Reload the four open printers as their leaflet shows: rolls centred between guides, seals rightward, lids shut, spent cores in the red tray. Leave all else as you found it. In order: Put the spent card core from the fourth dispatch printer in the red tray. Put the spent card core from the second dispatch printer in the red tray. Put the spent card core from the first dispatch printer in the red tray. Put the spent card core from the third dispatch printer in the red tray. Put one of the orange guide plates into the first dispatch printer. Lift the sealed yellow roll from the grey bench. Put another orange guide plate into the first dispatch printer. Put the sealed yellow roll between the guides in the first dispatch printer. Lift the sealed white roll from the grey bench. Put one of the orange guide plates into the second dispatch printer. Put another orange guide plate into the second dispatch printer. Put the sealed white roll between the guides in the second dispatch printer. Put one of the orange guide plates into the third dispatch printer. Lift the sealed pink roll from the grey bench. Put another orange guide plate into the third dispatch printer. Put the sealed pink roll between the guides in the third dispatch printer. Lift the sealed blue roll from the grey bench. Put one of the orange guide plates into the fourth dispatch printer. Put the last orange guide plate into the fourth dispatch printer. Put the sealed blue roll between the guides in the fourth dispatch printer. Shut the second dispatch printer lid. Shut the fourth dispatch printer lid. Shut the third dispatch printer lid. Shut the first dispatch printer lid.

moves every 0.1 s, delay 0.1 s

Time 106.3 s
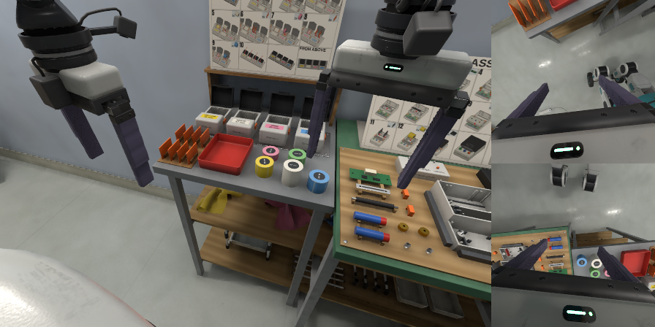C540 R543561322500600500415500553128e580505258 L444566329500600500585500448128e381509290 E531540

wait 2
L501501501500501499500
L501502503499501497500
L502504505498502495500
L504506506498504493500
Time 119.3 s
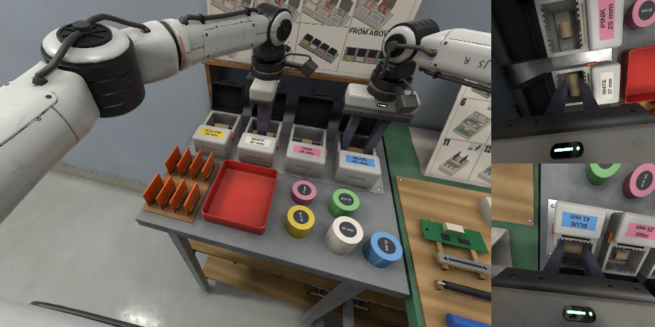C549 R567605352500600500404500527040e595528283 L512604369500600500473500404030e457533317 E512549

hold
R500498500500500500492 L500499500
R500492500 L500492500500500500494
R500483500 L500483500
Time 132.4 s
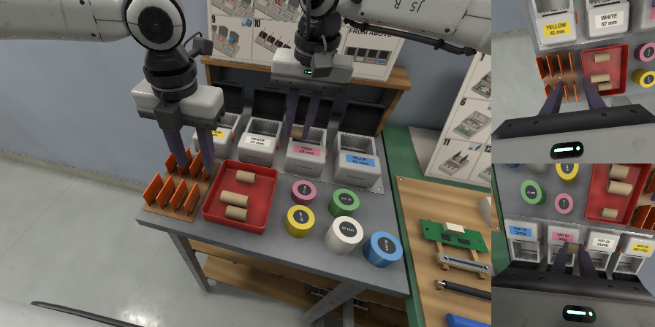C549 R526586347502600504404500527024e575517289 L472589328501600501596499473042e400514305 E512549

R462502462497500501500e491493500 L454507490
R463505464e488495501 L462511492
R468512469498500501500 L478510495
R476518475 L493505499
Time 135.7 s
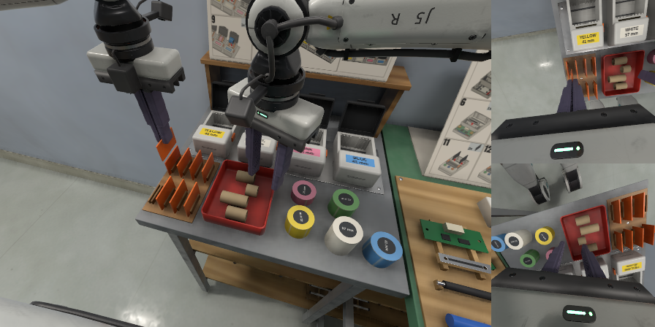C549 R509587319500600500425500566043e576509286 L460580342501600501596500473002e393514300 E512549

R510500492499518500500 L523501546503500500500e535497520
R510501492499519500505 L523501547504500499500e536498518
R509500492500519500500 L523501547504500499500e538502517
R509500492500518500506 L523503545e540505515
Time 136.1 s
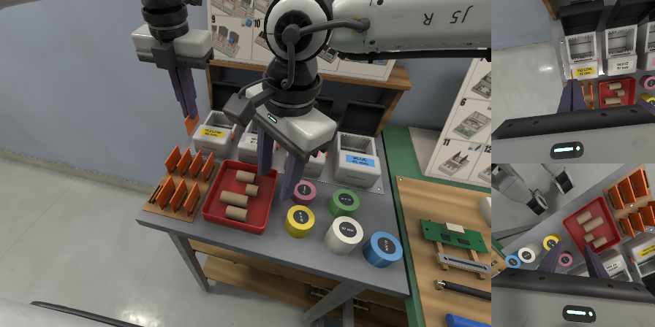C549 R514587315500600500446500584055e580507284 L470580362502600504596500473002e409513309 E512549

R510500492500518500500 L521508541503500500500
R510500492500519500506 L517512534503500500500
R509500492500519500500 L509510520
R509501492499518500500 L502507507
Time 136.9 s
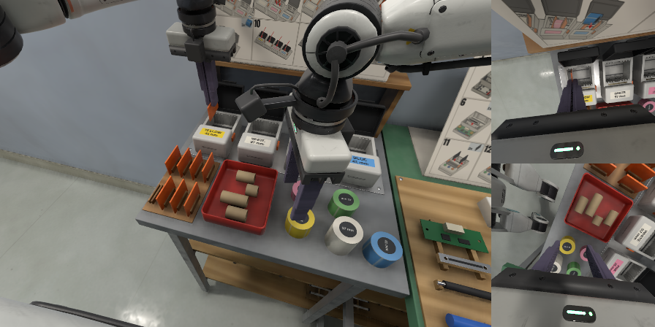C549 R522588308500600500500500600067e587501278 L478584378502600508596500473002e428518316 E512549

R509505492500518500500
R508505493500517500500
R506504496500511500500
R502503499
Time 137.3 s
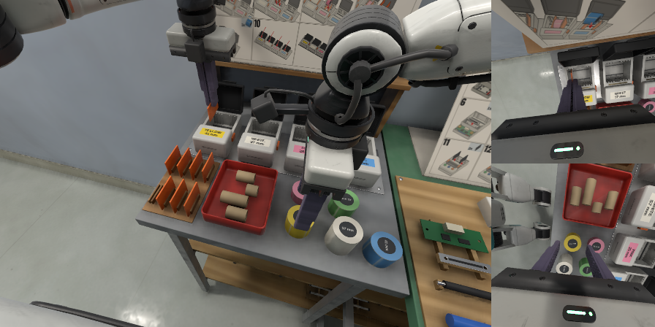C549 R525590305500600500526500597067e591500275 L478584378502600508596500473002e428518316 E512549

R500502500
hold
hold
hold
L500507501
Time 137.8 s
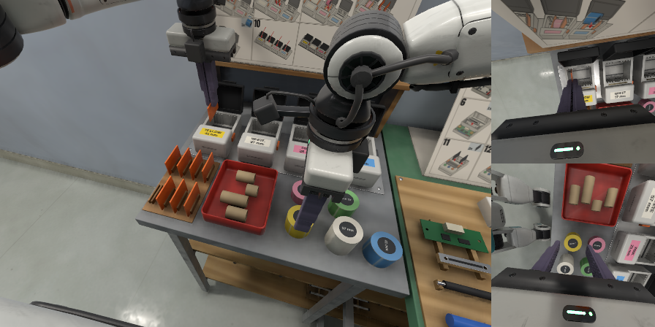C549 R526591305500600500527500596067e591500275 L478584378502600508596500473002e428518316 E512549

L500513500
L499510498
L499504498
L500501500496500501500
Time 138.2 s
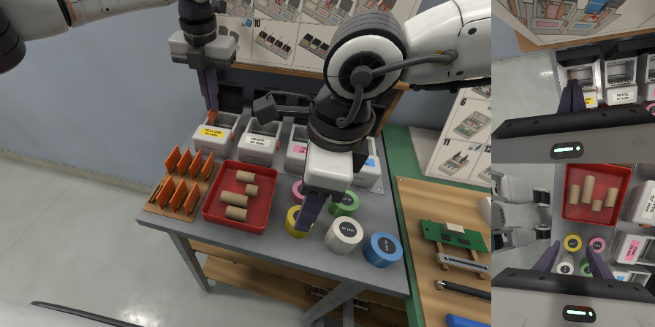C549 R526591305500600500527500596067e591500275 L478588378502600508596500473002e427520316 E512549

L500503502492500502500
L500503501494500502500
L499502501498500501500
hold
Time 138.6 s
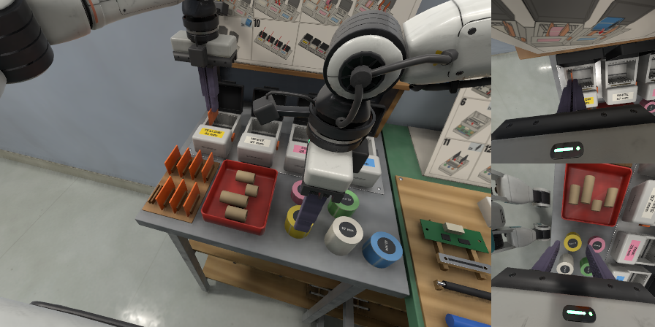C549 R526591305500600500527500596067e591500275 L478589378500600500596500473002e433522317 E512549

L499501501
L500503500
L501504500
L501504500
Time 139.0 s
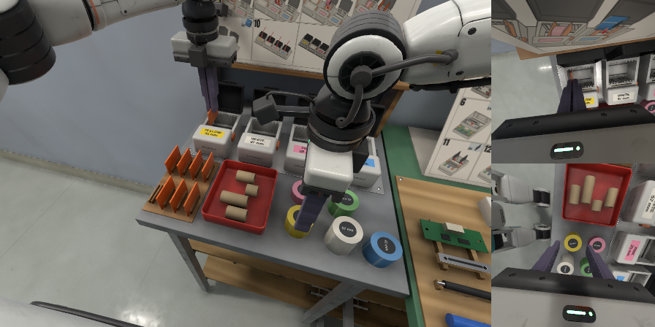C549 R526591305500600500527500596067e591500275 L478590378500600500596500473002e434522318 E512549

hold
hold
R500514500 L500506500
R500527500 L500512500
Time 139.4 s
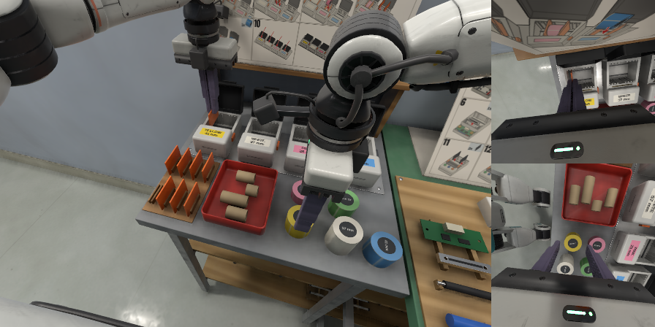C549 R526591305499600501527500596067e591500275 L478590379500600500596500473002e434523318 E512549

R500530499 L500514500
R500525499 L500511500
R500516500500500500500 L500507500
R500507501 L500505500
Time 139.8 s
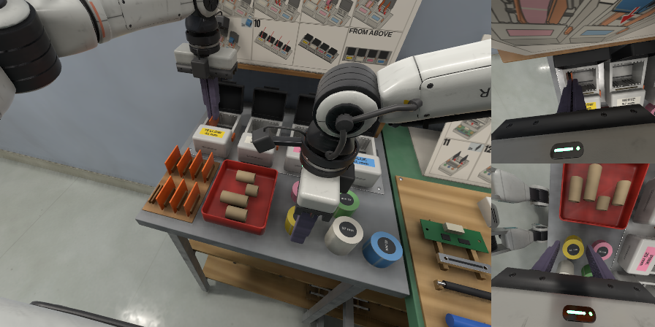C549 R526603305500600500527500596067e590505279 L478596378500600500596500473002e434525318 E512549

hold
R500500500
R500500500500500500474 L500500500500500500510
L500500500500500500507
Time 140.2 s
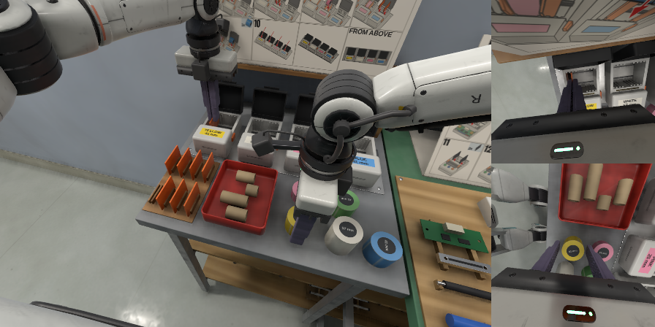C549 R526604305500600500527500596067e590506279 L478597378500600500596500473002e433526318 E512549

hold
hold
hold
hold
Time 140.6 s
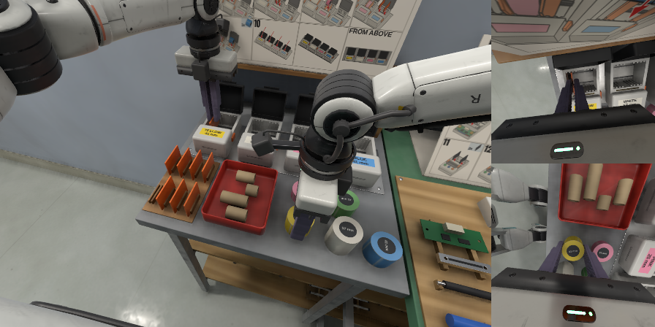C549 R526604305500600500527500596050e590506279 L478597378500600500596500473007e433526318 E512549

R500498500 L500499500
R500490500e500492496 L500492500
R500479500 L499484497e497487497
R500465499 L494481482e478483494
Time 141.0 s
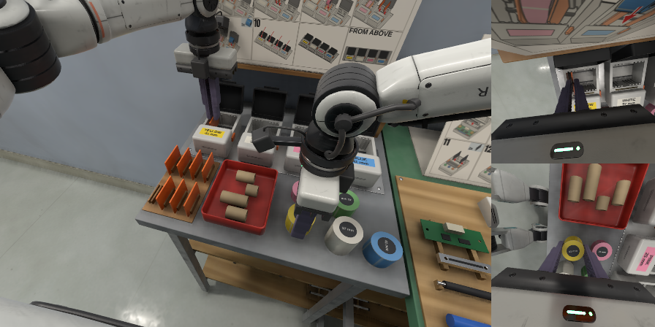C549 R526601305500600500527500596050e590505279 L478594378500600500596500473007e433525318 E512549

R500458500500500501500 L487484465e458483490
R496468507502500507500 L483491456e452488487
R492484513503500513500 L483497454499500500509e455491484
R492493515504500516500 L484500453499500500500e459494483
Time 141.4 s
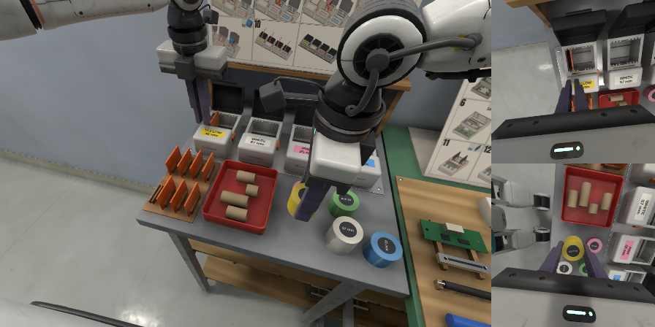C549 R525587307493600502527500596050e594499274 L473589364500600501596500473007e419518314 E512549

R491493515505500517500 L483500452e462496482
R491491515505500517500 L482500452e466498482
R491491515505500517500 L483501453e468500481
R491491516505500517500 L483502453e470502481
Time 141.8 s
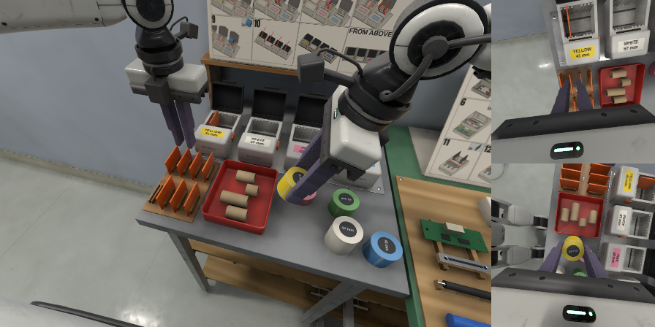C549 R521583314468594509527500596050e604506269 L465589343500600501596500473016e402516306 E512549

R491491515504500516500 L483503454e472502480
R491490515504500516500 L485507459
R492490515505500517500 L488511466
R493490516505500517500 L493509480
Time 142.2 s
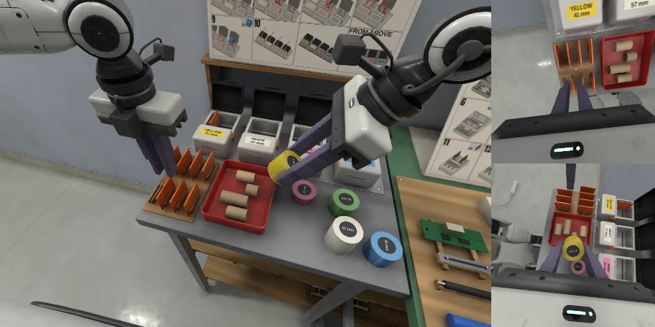C549 R517579320446583515527500596050e612514266 L459591325500600501596500473016e390517298 E512549

R492490515505500517500 L498506493
R492489515505500517500 L500503499
R493489515505500517500
R493489515504500517500
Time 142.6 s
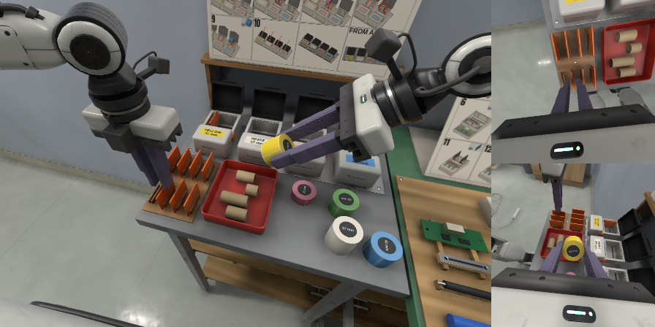C549 R514575327427565520527500596050e618525263 L458593321500600500596500473016e387519296 E512549

R494490514504501516500
R497493508503501510500
R499497503
hold
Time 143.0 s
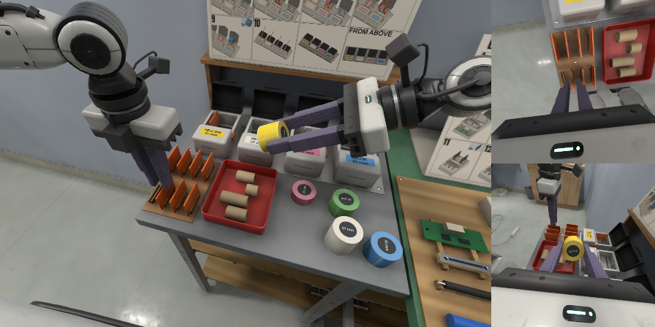C549 R512571331417550524527500596050e620536261 L458593321500600500596500473016e387519296 E512549

hold
L500507500
L499513500
L499512500
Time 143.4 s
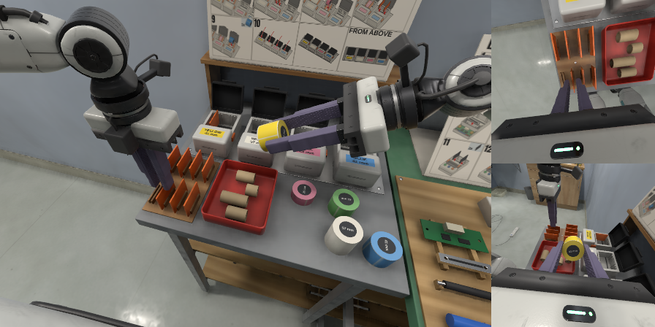C549 R512571331417550524527500596050e620536261 L458595321500600500596500473016e387519296 E512549

L500508500
L501504500
L500502500
L500501500
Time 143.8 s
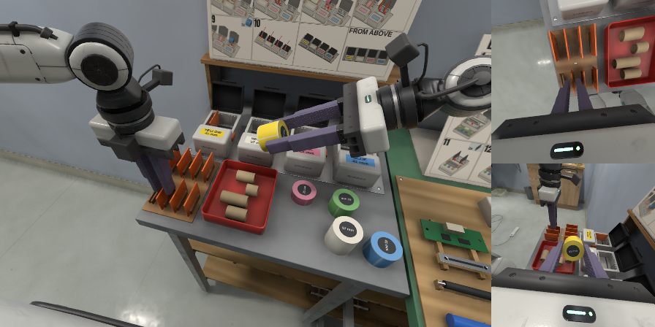C549 R512571331417550524527500596050e620536261 L458598321500600500596500473016e387521297 E512549

hold
L500500500500500500484
hold
hold
hold
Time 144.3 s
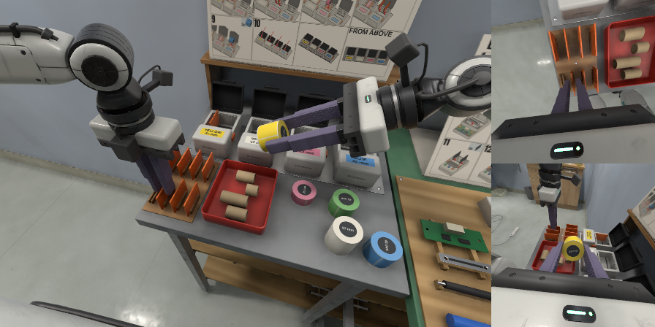C549 R512571331417550524527500596050e620536261 L457598321500600500596500473006e387521297 E512549

L500499500
L500494500
L500486500
L500473500
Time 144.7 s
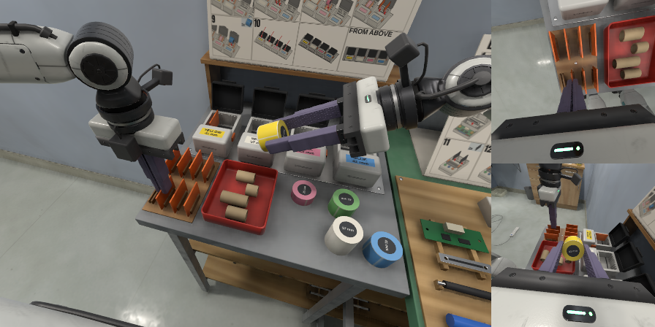C549 R512571331417550524527500596050e620536261 L457597321500600500596500473002e387521297 E512549

L502464502
L509464515e512482505
L517472529501500500500
L523484539502500500500
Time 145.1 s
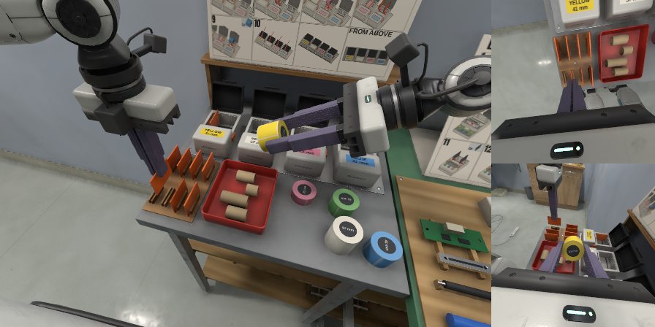C549 R512571331417550524527500596050e620536262 L459584324500600500596500473002e389515297 E512549

L526495543
L527500545503500499500
L527501546e534497518
L526500546503500499500
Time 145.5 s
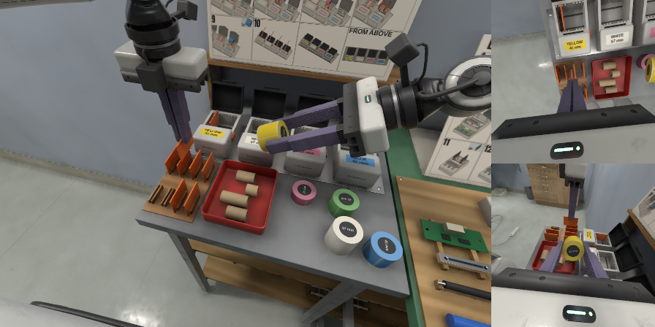C549 R512571331417550524527500596050e620536261 L470580342500600502596500473002e403513306 E512549

L526500546504500499500
L526502545
L526504544503500499500
L523508540503500499500e540506510
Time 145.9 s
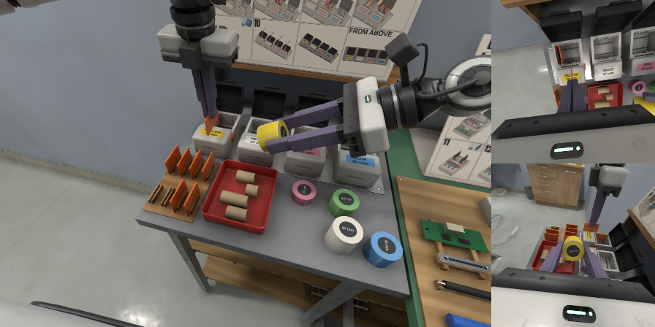C549 R512571331417550524527500596050e620536261 L481580361502600504596500473002e420513313 E512549

L519511534503500500500e535508506
L511510520503500500500
L503507508
L499503502
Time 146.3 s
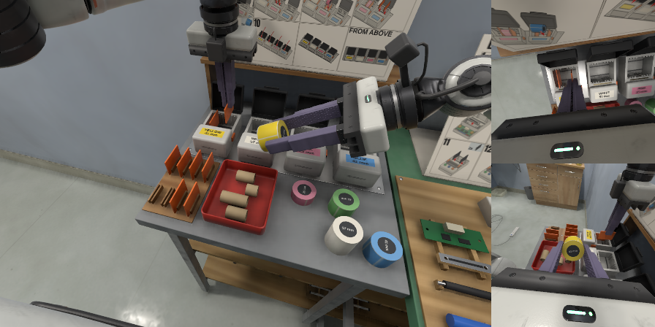C549 R511571331417550524527500596050e620536261 L489583374502600507596500473002e435517316 E512549

hold
L500501500
hold
hold
hold
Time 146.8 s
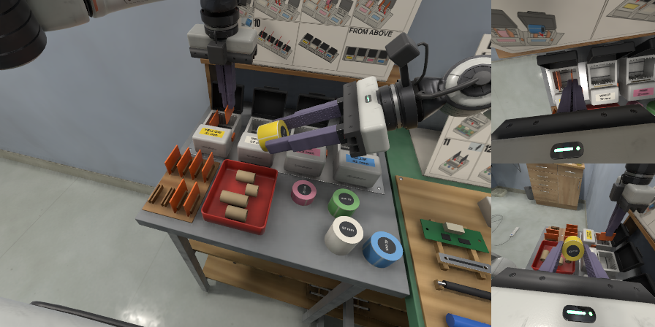C549 R512571331417550524527500596050e620536261 L489584375502600508596500473002e435517317 E512549

L500507500
L500513500
L499511499
L499504498499500500500
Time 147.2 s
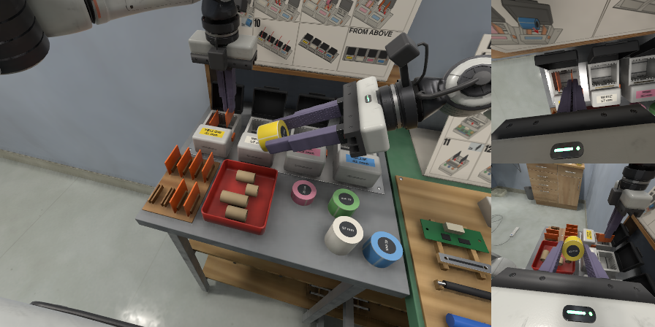C549 R512571331417550524527500596050e620536261 L489587375502600508596500473002e434519317 E512549

L500502499495500501500
L501502501492500502500
L501503501494500502500
L500502501
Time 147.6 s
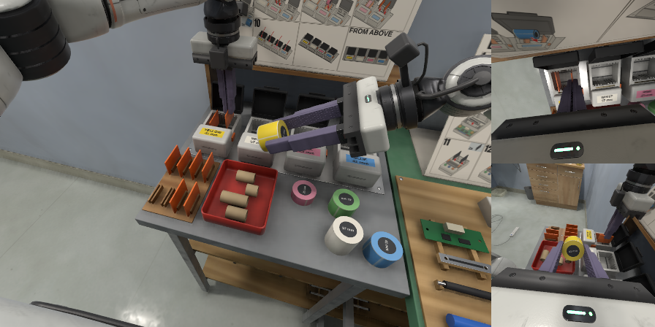C549 R512571331417550524527500596050e620536261 L489588375501600500596500473002e439521317 E512549

L498501501
hold
L500502500
L501504500
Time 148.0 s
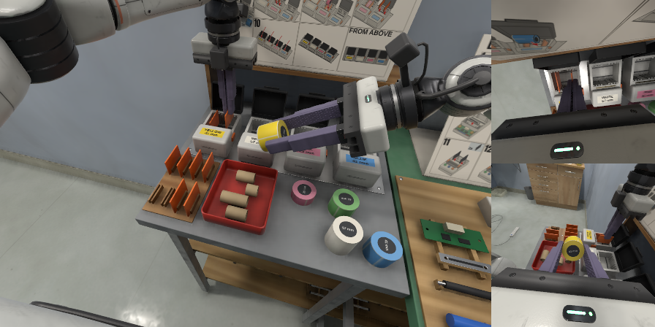C549 R512571331417550524527500596050e620536261 L489589376500600500596500473002e441522318 E512549

hold
hold
hold
L500510500
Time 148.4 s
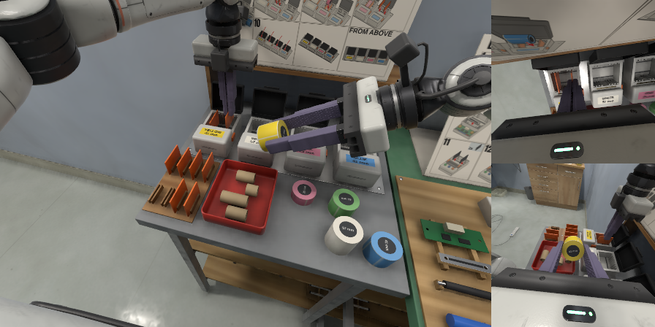C549 R512571331417550524527500596050e620536261 L489590375500600500596500473002e441522318 E512549

L500519500
L500517500
L501509500500500500510
L501504500500500500507
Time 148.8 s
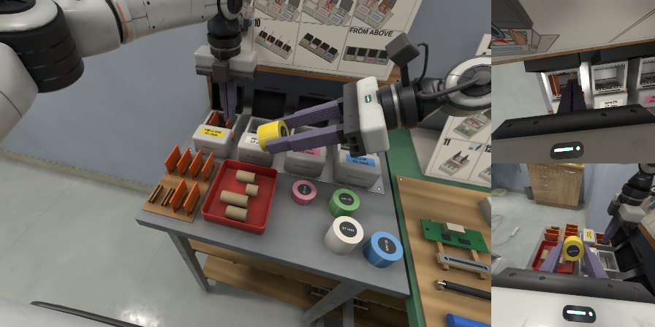C549 R512571331417550524527500596050e620536261 L489596375500600500596500473002e441525318 E512549

hold
hold
hold
hold
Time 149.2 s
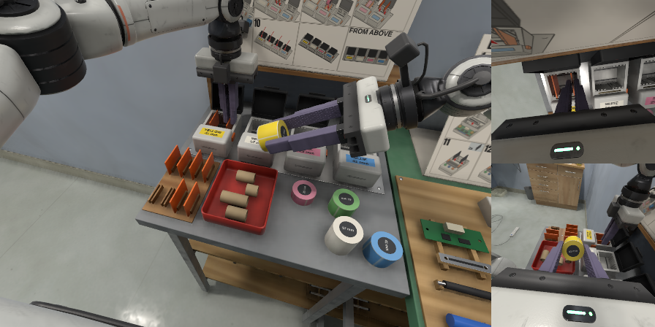C549 R512571331417550524527500596050e620536261 L490597375500600500596500473007e441526318 E512549

L499498500
L499492500
L501483497500500499500
L507473485498500493500e480485496
L512465471496500486540e463482494
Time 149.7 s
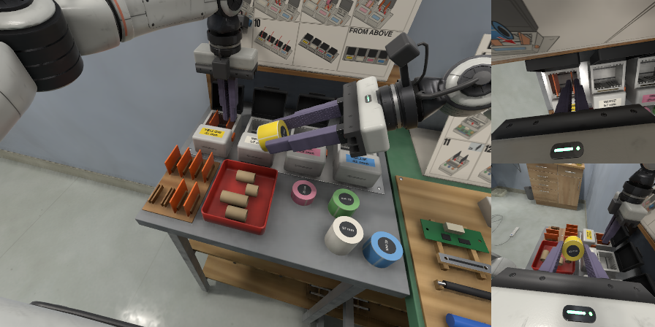C549 R512571331417550524527500596050e620536261 L490593375501600500596499473007e440524318 E512549

L514462464495500482540e457486493
L515461463495500482540e459492491
L515461463494500482540e464495491
L515461463494500482540e467497490
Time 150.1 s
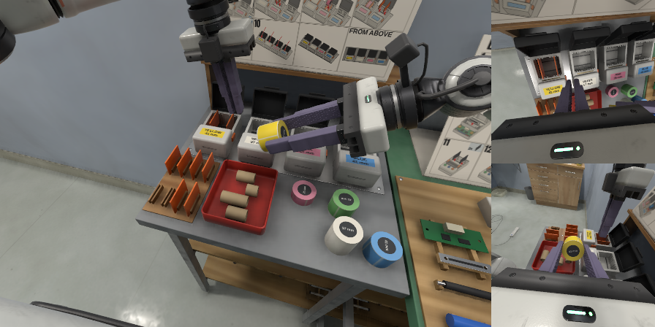C549 R512571331417550524527500596050e620536261 L495577361524597495594476474007e423518315 E512549

L516465460495500484526e470499490
L518472457495501486500e475501491
L520486456496501491500e483500493
L520500459
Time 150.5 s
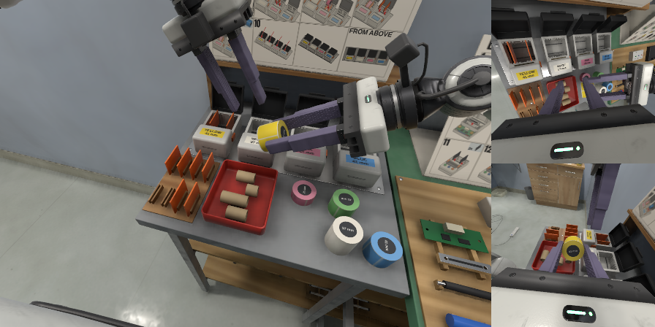C549 R512571331417550524527500596050e620536261 L502563344545588488585453476047e410517311 E512549

L517511473
L513516488
L507513496
L503505499
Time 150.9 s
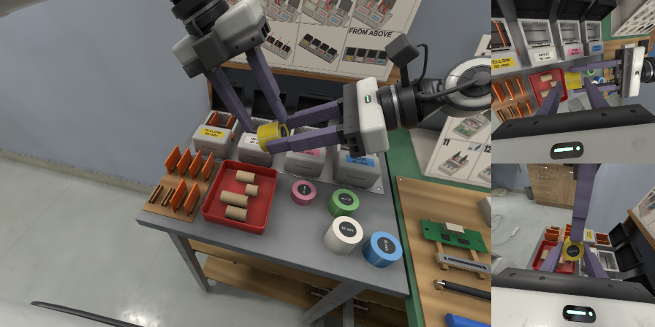C549 R512571331417550524527500596050e620536261 L510566332548587487584450477054e409518311 E512549

L501501500
hold
hold
L500500500500500500474
hold
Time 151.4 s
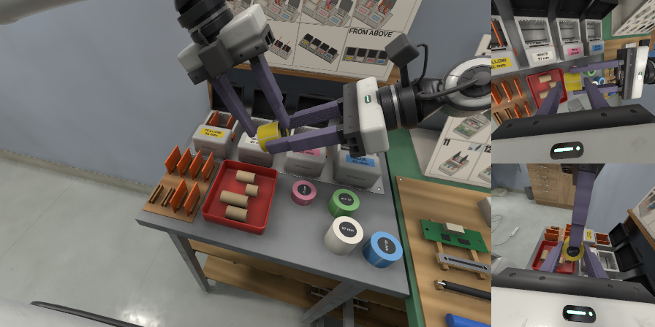C549 R512571331417550524527500596050e620536261 L510567332548587486584450477054e410518311 E512549

hold
hold
hold
hold
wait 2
